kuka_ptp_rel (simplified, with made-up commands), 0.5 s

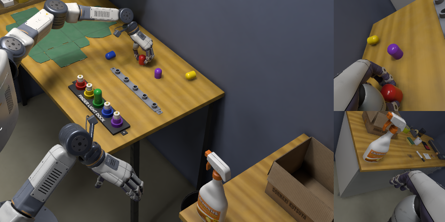R joints 81 52 -49 107 -115 99 -137, 565 -268 306, 0 0 -100, 100 0 0, 96, tips 15 -12 123, 21 106 124, 4 106 125, -13 107 122, -28 104 102. L joints 61 81 -79 52 131 -52 -63, 484 690 30, -1 0 -100, -96 28 1, 26, tips 15 -25 124, 24 -65 126, 6 -66 125, -10 -40 60, -21 -40 54. Torso joints 643. Base. Camera 747 -1085 1393, -5 73 -69, 99 12 5

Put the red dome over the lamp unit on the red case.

R: PTP_REL {A1 0.11, A2 -0.18, A3 -0.06, A4 -0.21, A5 -0.05, A6 0.07, A7 -0.06}
L: PTP_REL {A1 1.23, A2 16.00, A3 -3.40, A4 26.21, A5 2.71, A6 -0.41, A7 -5.99}
L: GRIP(10.7)
L: SET_thumb({thumb_x 1.0, thumb_y -6.4, thumb_z -3.0})
L: SET_index({index_x -0.4, index_y 3.6, index_z -1.7})
L: SET_middle({middle_x 0.2, middle_y 1.9, middle_z -1.5})
L: SET_ring({ring_x 0.2, ring_y -1.6, ring_z -3.9})
L: SET_little({little_x -0.7, little_y -1.1, little_z -2.6})
